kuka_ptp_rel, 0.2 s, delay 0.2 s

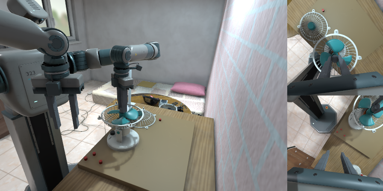R joints 137 31 -119 124 -57 69 132, 449 -128 296, 0 0 -100, 82 58 0, 48. L joints 100 41 -85 130 103 -94 -25, 448 164 224, 0 0 -100, 91 -40 0, 28. Torso joints 674. Base. Camera 889 -386 611, -46 78 -41, 85 52 3

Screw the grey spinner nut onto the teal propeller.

L: PTP_REL {A1 -1.34, A2 -0.19, A3 1.70, A4 0.15, A5 -0.25, A6 -1.14, A7 -23.61}
L: GRIP(0.0)
